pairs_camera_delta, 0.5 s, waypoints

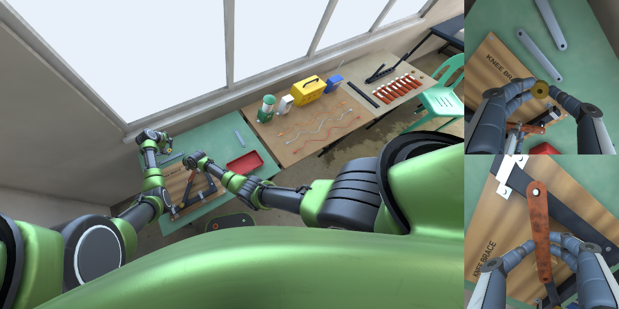R -238 97 991, 0 43 90, 94 32 -16, 19, tips 0 -18 144, 12 18 146, -12 18 146. L -398 -31 983, -1 48 88, 30 -84 46, 18, tips 0 17 144, 12 -17 146, -12 -19 146. Base. Camera 1827, 0 -44 -90

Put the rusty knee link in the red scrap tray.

R: position x=+4 y=-18 z=-35 rotation rx=-0.1 ry=+0.3 rz=+0.4 grip=-15 thumb thumb_x=+0 thumb_y=+23 thumb_z=-11 index index_x=+0 index_y=-19 index_z=-7 middle middle_x=+0 middle_y=-19 middle_z=-7 | L: position x=+0 y=+0 z=+0 grip=-15 thumb thumb_x=+0 thumb_y=-21 thumb_z=-9 index index_x=+0 index_y=+19 index_z=-8 middle middle_x=+0 middle_y=+20 middle_z=-8 | base forward=+0 left=+0 turn_left=+0.0
